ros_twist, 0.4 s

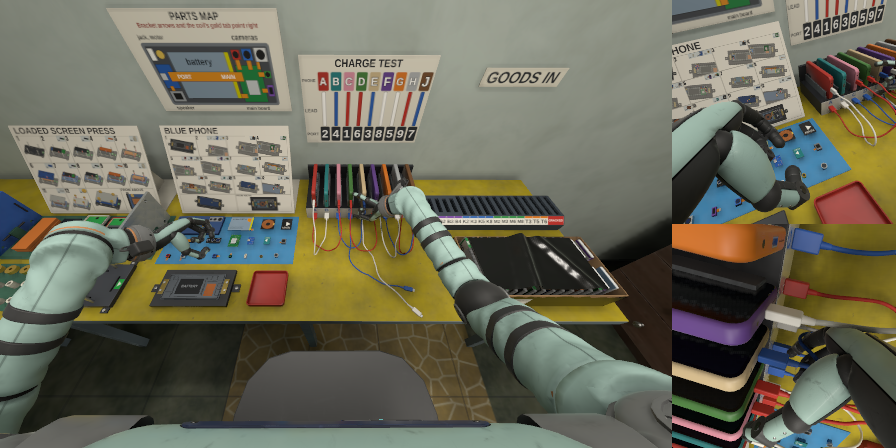R 609 -65 891, 55 82 -12, -14 -5 -99, 54, tips 13 -4 103, 13 88 103, 5 37 63. L 376 281 1013, 2 -58 -82, -100 -4 0, 13, tips 14 -21 91, 14 -58 91, 5 -36 62. Base. Head 0 49. Camera 98 1 1442, 62 0 -79, 0 -100 0

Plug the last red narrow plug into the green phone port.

right_twist: {linear: {x: -0.026, y: -0.038, z: 0.006}, angular: {x: 0.00, y: 0.00, z: 0.00}}
right_gripper: {position: 0.049}
right_thumb: {thumb_x: 0.001, thumb_y: 0.003, thumb_z: 0.001}
right_index: {index_x: 0.001, index_y: -0.006, index_z: 0.003}
right_middle: {middle_x: 0.000, middle_y: -0.001, middle_z: -0.003}
left_twist: {linear: {x: 0.000, y: 0.000, z: 0.000}, angular: {x: 0.00, y: 0.00, z: 0.00}}
left_gripper: {position: 0.014}
left_thumb: {thumb_x: 0.000, thumb_y: 0.000, thumb_z: 0.000}
left_index: {index_x: 0.000, index_y: 0.000, index_z: 0.000}
left_middle: {middle_x: 0.000, middle_y: 0.000, middle_z: 0.000}
cmd_vel: {linear: {x: 0.000, y: 0.000}, angular: {z: 0.000}}
head: {pan: 0.00, tilt: 0.00}
